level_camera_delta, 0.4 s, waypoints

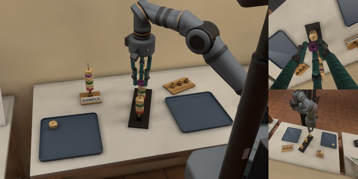R 42 716 1058, 1 100 0, -92 1 -40, 33. Base. Camera 939, 1 58 81, 100 -2 0

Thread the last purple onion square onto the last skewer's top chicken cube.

R500538500500500500495
